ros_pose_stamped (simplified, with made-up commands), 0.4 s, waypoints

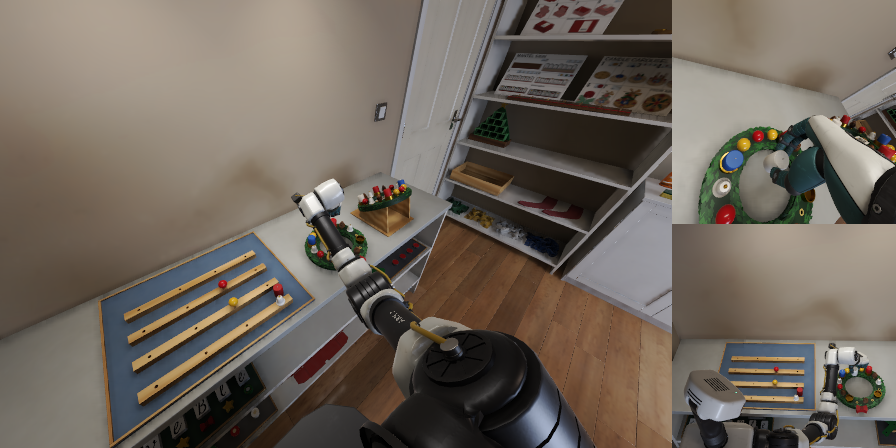R 589 -483 939, 0 0 -100, 76 -65 0, 23, tips 16 26 124, 24 64 125, 7 64 125, -10 43 56, -22 42 51. Base. Camera 72 -62 1473, 58 -53 -63, -66 -75 2
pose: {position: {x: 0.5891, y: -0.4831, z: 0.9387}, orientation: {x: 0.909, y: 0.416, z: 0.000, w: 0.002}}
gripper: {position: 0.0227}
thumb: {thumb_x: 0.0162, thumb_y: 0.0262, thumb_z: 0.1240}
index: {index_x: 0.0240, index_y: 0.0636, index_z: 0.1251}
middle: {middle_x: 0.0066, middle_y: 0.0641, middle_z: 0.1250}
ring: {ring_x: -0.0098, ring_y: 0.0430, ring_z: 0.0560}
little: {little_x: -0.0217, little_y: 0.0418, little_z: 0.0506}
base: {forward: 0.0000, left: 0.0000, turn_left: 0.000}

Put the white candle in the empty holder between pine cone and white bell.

pose: {position: {x: 0.5249, y: -0.5655, z: 0.9384}, orientation: {x: 0.910, y: 0.415, z: -0.001, w: 0.001}}
gripper: {position: 0.0079}
thumb: {thumb_x: 0.0172, thumb_y: 0.0432, thumb_z: 0.1200}
index: {index_x: 0.0225, index_y: 0.0549, index_z: 0.1223}
middle: {middle_x: 0.0063, middle_y: 0.0565, middle_z: 0.1221}
ring: {ring_x: -0.0099, ring_y: 0.0433, ring_z: 0.0559}
little: {little_x: -0.0213, little_y: 0.0418, little_z: 0.0505}
base: {forward: 0.0000, left: 0.0001, turn_left: 0.000}
